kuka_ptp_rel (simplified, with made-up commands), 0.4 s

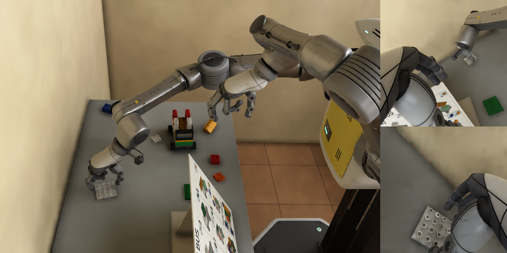R joints 82 23 -83 41 -102 44 -152, 823 -6 32, -1 0 -100, 97 25 -1, 44, tips 12 9 132, 16 92 133, 7 47 80, -11 44 72. L joints 141 51 -101 116 -80 73 -82, 456 24 369, 0 0 -100, -99 -15 0, 75, tips 11 -5 133, 26 -97 135, 7 -96 135, -11 -43 71. Torso joints 616. Base. Camera 641 878 1076, -7 -75 -66, -100 4 6

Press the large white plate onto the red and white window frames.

R: PTP_REL {A1 0.01, A2 0.22, A3 -0.02, A4 0.25, A5 0.00, A6 0.01, A7 0.05}
R: GRIP(43.9)
L: PTP_REL {A1 -0.07, A2 -0.28, A3 0.03, A4 -0.25, A5 -0.02, A6 -0.01, A7 0.03}
L: GRIP(75.7)
